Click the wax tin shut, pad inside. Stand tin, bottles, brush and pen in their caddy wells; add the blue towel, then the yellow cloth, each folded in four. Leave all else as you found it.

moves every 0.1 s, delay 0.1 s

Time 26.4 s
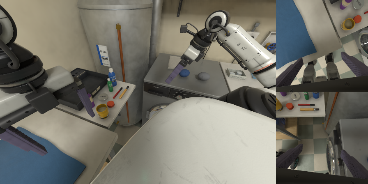C542 R544578369468593520553500585128e610551307 L451571288500600500561500579128e410509224 E448543

B500500575
B500500572
B500500569
B500500566
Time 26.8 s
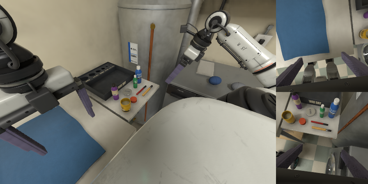C542 R544578369468593520553500585128e610551307 L451571288500600500561500579128e410509224 E448543

R501500500 B500500563
B500500558
B500500554
B500500550
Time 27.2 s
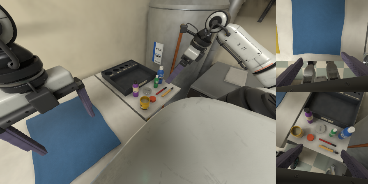C542 R545578369468593520553500585128e610551307 L451571288500600500561500579128e410509224 E448543

B500500545
B500500540
R501499500 B500500535
B500500530
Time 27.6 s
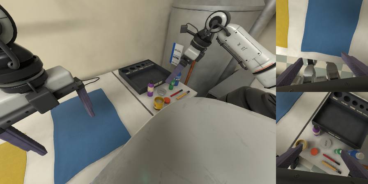C542 R545578369468593520553500585128e610551307 L451571288500600500561500579128e410509224 E448543

B500500524
L501500501 B500500519
B500500513
R501501500 B500500508
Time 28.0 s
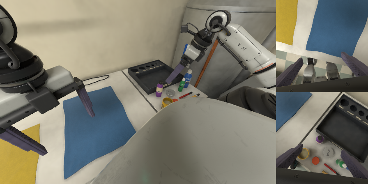C542 R545577369468593520553500585128e610551306 L451571288500600500561500579128e410509225 E448543

hold
hold
hold
E490503
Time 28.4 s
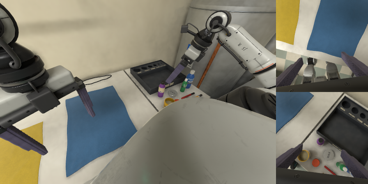C542 R545578369468593520553500585128e610551306 L451571288500600500561500579128e411509225 E448543

E471508
E456512
E458511
hold
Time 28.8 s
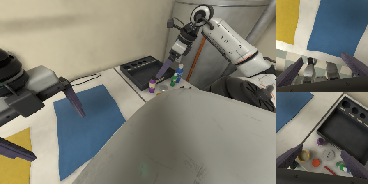C544 R528577374466593516543500590128e600551319 L444571282500600500551500586128e412508214 E441544

hold
hold
hold
hold
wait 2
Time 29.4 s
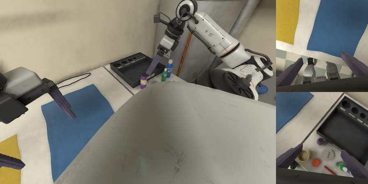C545 R518577376465593514537500593128e594550326 L441570278500600500545500589128e413508209 E437545

R503506497500493499460
R507513494501486498460
R510519492502480497460
R512523490502476496460e504506491
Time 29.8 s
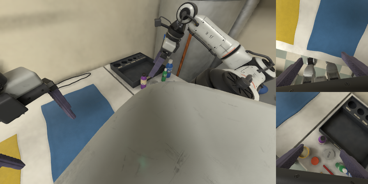C545 R520581374465593510523498597111e595551324 L441570278500600500545500589128e413508209 E437545

R513524490501474496460e503505493
R513522491501474496471e503502495
R512520492502474495500e502501497
R511517492502473495500e500500500
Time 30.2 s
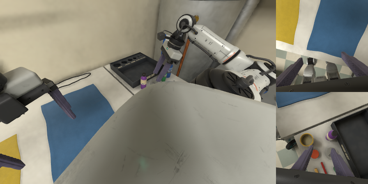C545 R526591370469595499483496598059e596552321 L441570278500600500545500589128e413508209 E437545

R509514493502473496500
R508513495502474496500e501489503
R507510496502474495500e501484505
R506508496502473495500
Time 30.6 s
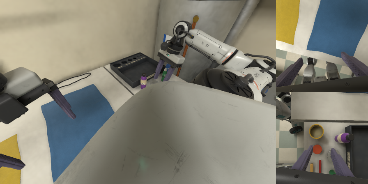C545 R530597367478597491445495583059e597551322 L441570278500600500545500589128e413508209 E437545

R505506497502473496500
R505506498502474496500
R505510498502474496500
R504515498502476496500e496499506
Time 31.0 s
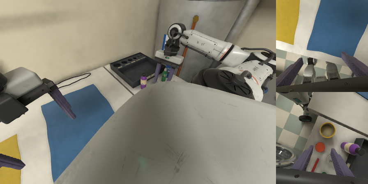C545 R532600366489599487416498554059e595546325 L441570278500600500545500589128e413508209 E437545

R503521499501484497500e498501503
R501523500500493499500e500502500
R501516500e501499499
R500505500501500500500e501499499
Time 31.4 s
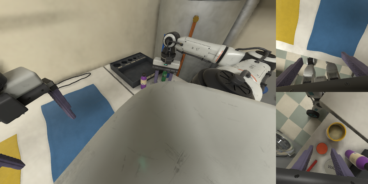C545 R533609365495599486406500535059e594546326 L441570278500600500545500589128e413508209 E437545

Re500502499
R500499500
hold
R500502500
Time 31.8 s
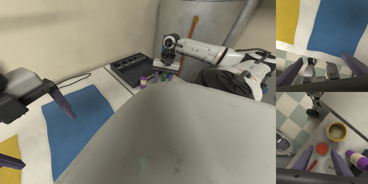C545 R533610365495599487406500535059e595546326 L441571278500600500545500589128e413508209 E437545

R500510500
R500517499
R500512499
R500504500500500500500
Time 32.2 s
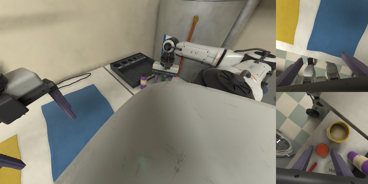C545 R533615365495599487406500535059e595546326 L441571278500600500545500589128e413508209 E437545

hold
R500500500500500500460
R500500500500500500460
R500500500500500500460
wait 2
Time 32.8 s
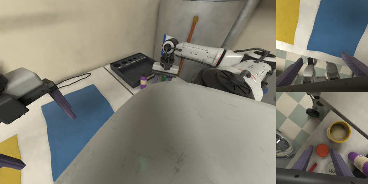C545 R533615365495599487406500535050e595546326 L441571278500600500545500589128e413508209 E437545

R500500500500500500460
hold
hold
hold
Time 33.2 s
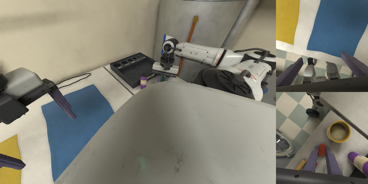C545 R533615365495599487406500535023e595546326 L441571278500600500545500589128e413508209 E437545

hold
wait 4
R499500501
hold
hold
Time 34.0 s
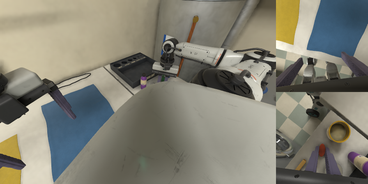C545 R533615365495599487406500535020e594546326 L441571278500600500545500589128e413508209 E437545

hold
R500489500
R500475499
R495464495
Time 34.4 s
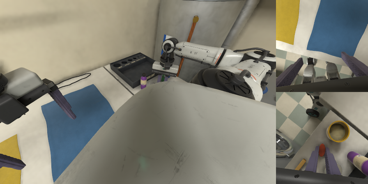C545 R533613365495599487406500535020e594546326 L441571278500600500545500589128e413508209 E437545

R489460490
R478469481
R470482473
R473494476
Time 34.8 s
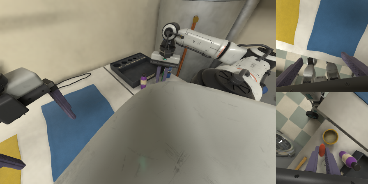C545 R528598361495599488406500535020e593544328 L441571278500600500545500589128e413508209 E437545

R482501485
R492502492
hold
hold
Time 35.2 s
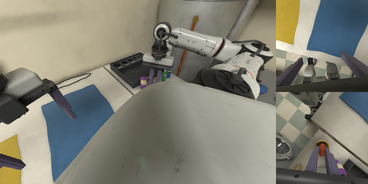C545 R520597353496599487406500535020e591542332 L441571278500600500545500589128e413508209 E437545

hold
R499506501
R499512501
R500514500
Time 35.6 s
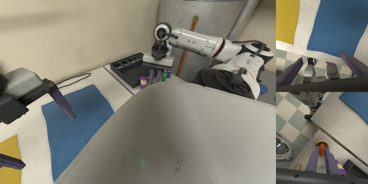C545 R519598353495599487406500535020e591542332 L441571278500600500545500589128e413508209 E437545

R501512500
R501507500
R500502500
hold
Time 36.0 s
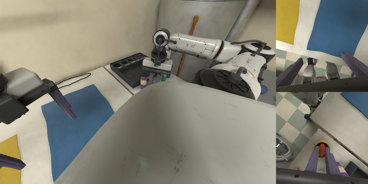C545 R519602353495599487406500535020e591542331 L441571278500600500545500589128e413508209 E437545

hold
hold
R500500500500500500530
hold
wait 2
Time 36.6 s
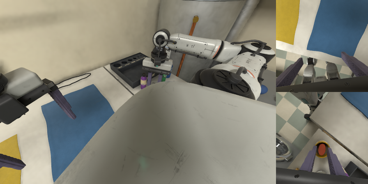C545 R519603353495599487406500535046e591542331 L441571278500600500545500589128e413508209 E437545

hold
hold
R503493503500504501529
R507488506499509501500
R514492510498515502500
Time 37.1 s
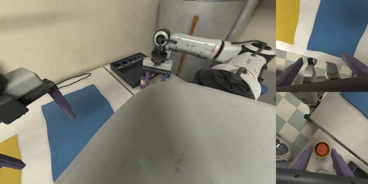C545 R520601354494599487407499537071e592542331 L441571278500600500545500589128e413508209 E437545

R518500515498521503500e512507483
R520503517498524504500
R518503518497525504500
R514503519497524503500
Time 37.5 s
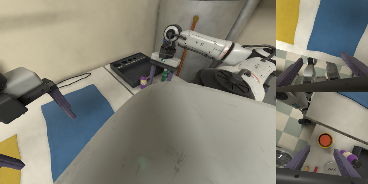C545 R527599360486598487422497563079e596543324 L441570278500600500545500589128e413508209 E437545

R509504521498524503500e504504493
R504503523498524503500e501507497
R500503524498524504500
R494503526498524504500
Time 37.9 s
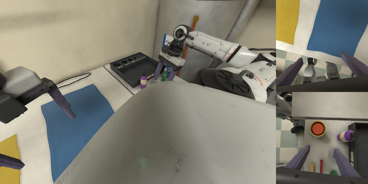C545 R531601369476597490451497587079e598545321 L441570278500600500545500589128e413508209 E437545

R490504527498525503500
R489507528498524503500
R490512526498522503500e495503507
R493517516499514502500e496505505
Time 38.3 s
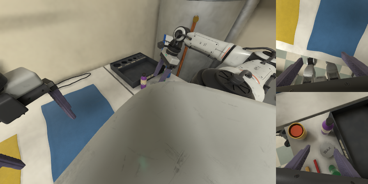C545 R528603381468595496487499599079e596545325 L441570278500600500545500589128e413508209 E437545

R497520507501506501500
R500514502
hold
R500500500500500500500
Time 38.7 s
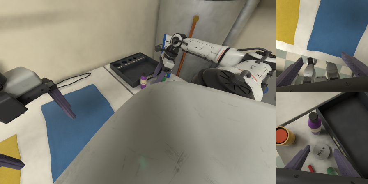C545 R526610385466594500501500600079e595546326 L441570278500600500545500589128e413508209 E437545

hold
R500501500
R500506500
R500511500
R500513500
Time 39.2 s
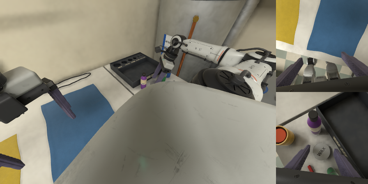C545 R526612385466594500501500600079e595546326 L441570278500600500545500589128e413508209 E437545

R500513499
hold
R500502500
hold
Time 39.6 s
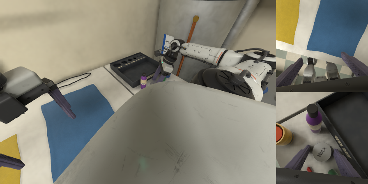C545 R526616385466594500501500600079e595546326 L441570278500600500545500589128e413508209 E437545

R500500500500500500460
R500500500500500500460
R500500500500500500460
R500500500500500500460
R500500500500500500460
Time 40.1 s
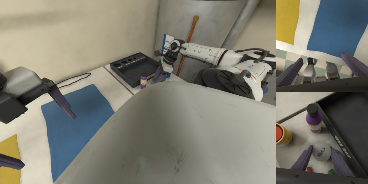C545 R526616385466594500501500600060e595546326 L441570278500600500545500589128e413508209 E437545

R500500500500500500490
R500500500500500500490
R500500500500500500490
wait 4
R499487498500499500500e501502498
R498474494500497500500e502500497
R496466483500493500500e503497496
R494463472500487500500e504499494
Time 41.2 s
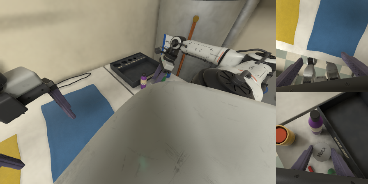C545 R525611384466594500499500600060e595546325 L441570278500600500545500589128e413508209 E437545

R492464464499483500500
R490469459499482500500
R489484454499479500500
R489500453499478500500e502504495
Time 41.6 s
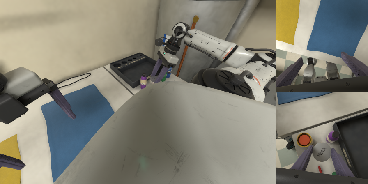C545 R522595369467594493476499597060e597546322 L441570278500600500545500589128e413508209 E437545

R491509463499483500500
R494511476499489500500
R497508488499494500500
hold
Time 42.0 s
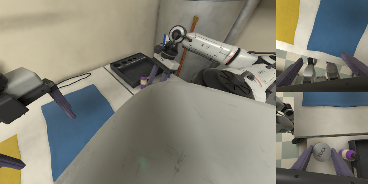C545 R518598353471594484452500588060e598547320 L441571278500600500545500589128e413508209 E437545

hold
R500500500
R500501500
R500506500
R501511500
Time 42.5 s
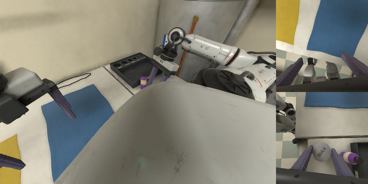C545 R518598352471594484451500587060e598546320 L441571278500600500545500589128e413508209 E437545

R500511500
R500509500
R500508500
R500508500
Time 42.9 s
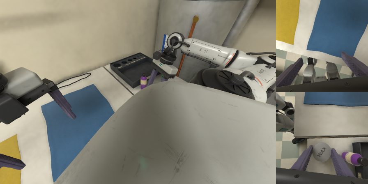C545 R518603352471594484451500587060e599546320 L441571278500600500545500589128e413508209 E437545

R499508500e500503500
R499511500e500503500
R499511500e499504500
Re500503499
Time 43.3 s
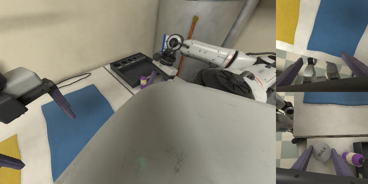C545 R518604353470594484451500587060e599546320 L441570278500600500545500589128e413508209 E437545

hold
R499511499
R499510499
R499506500
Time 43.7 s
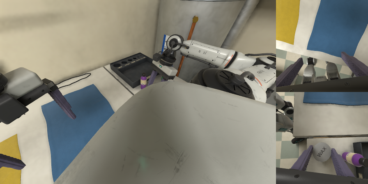C545 R518604353470594484451499587060e598547320 L441570278500600500545500589128e413508209 E437545

R500500500
R500494500
R500488500
R500486499
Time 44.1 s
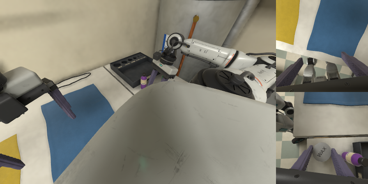C545 R518602352471594484451500587060e599547319 L441570278500600500545500589128e413508209 E437545

R500487500
R500492501
hold
R500500500
